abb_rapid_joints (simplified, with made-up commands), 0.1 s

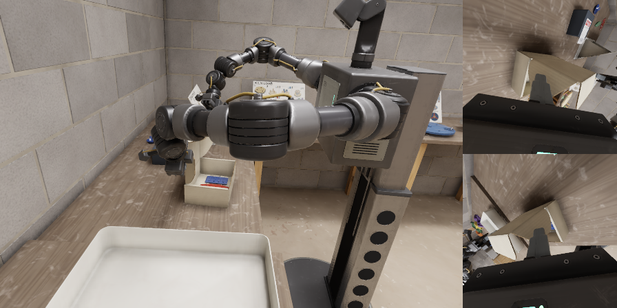R joints 113 41 -124 99 -32 28 -5, 575 -187 215, 7 60 -80, -26 -76 -59, 0. L joints 95 43 -105 90 -40 30 -28, 590 173 184, 3 -70 -71, 4 -71 70, 0. Torso joints 713. Base. Camera 378 933 581, 7 -91 -41, -99 -10 5
T_ROB_R: MoveAbsJ [112.5,40.8,-124.2,98.6,-32.1,27.8,-4.6], v10, fine, tool0;
T_ROB_R: g_MoveTo 0.0;
T_ROB_L: MoveAbsJ [95.0,42.9,-104.9,89.9,-40.2,30.2,-28.4], v10, fine, tool0;
T_ROB_L: g_MoveTo 0.0;
Set_torso [713.0];
Set_base [0.0,0.0,0.0];

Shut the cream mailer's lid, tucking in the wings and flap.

T_ROB_R: MoveAbsJ [107.1,42.5,-125.0,96.1,-23.9,29.1,-15.7], v300, fine, tool0;
T_ROB_L: MoveAbsJ [94.7,42.8,-104.9,89.6,-39.9,30.3,-28.7], v50, fine, tool0;
Set_torso [712.2];
Set_base [0.1,0.0,0.0];
